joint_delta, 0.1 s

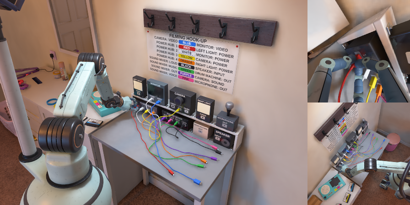R joints -34 62 88 54 -39 33, 645 304 52, 83 -2 -56, 26 -87 42, 4, tips 0 -15 145, 0 0 139, -13 7 146. Torso joints 318. Base. Camera -289 -666 863, 65 56 -51, 64 -77 -4

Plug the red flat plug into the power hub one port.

R502504492501501497499t499519490i493496495m521480482
